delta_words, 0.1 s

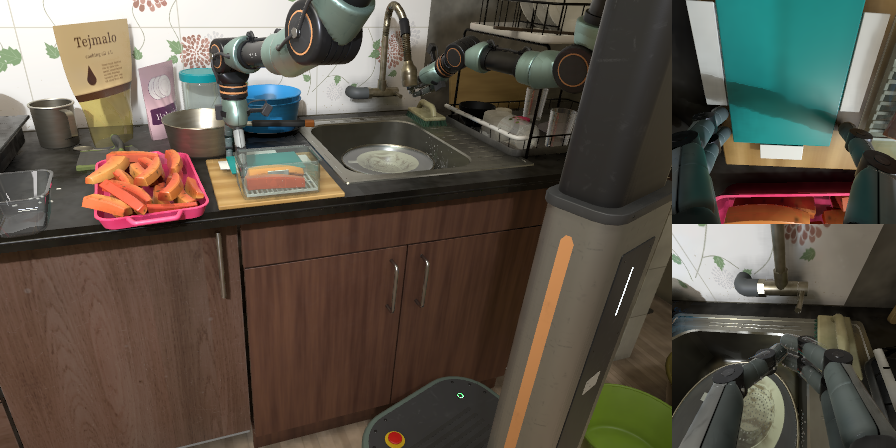R 239 299 1453, -36 56 75, 90 0 44, 0, tips 0 -5 145, 12 4 146, -12 3 146. L -212 393 1061, 0 100 0, 32 0 -95, 119, tips 0 69 146, 12 -67 147, -12 -67 147. Base. Camera 1238, 1 46 89, 100 -3 0

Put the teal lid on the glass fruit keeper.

R right 0 tipaway 0 open 1t500502499i500499499m500500499 L right 1 away 1 cw 1 close 9t500494500i500505500m500505500 B500500500
